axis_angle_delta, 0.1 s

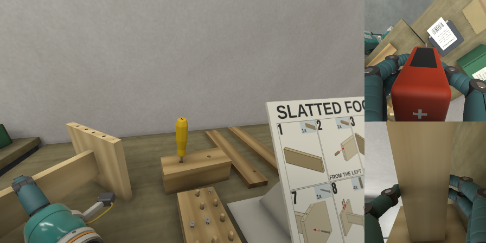R 368 277 844, 50 87 -1, 0 -1 -100, 63, tips 0 -42 145, 12 38 147, -12 38 147. L 167 527 1133, -3 1 -100, 54 84 -1, 35, tips 0 24 143, 12 -27 146, -12 -28 146. Base. Head 0 22. Camera 201 0 1068, 93 0 -38, 0 -100 0

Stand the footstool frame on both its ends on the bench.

right position: 0.0 0.0 0.2; rotation: -0.81 -0.57 -0.12 0.2; gripper: 4.8; thumb: 0.0 5.0 -2.1; index: 0.0 -4.5 -1.6; middle: 0.0 -4.3 -1.5
left position: 0.0 0.0 0.2; rotation: -0.01 -1.00 -0.01 0.1; gripper: 2.0; thumb: 0.0 -4.4 -2.7; index: 0.0 3.9 -1.7; middle: 0.0 3.9 -1.8
base: 0.0 0.0 0.0
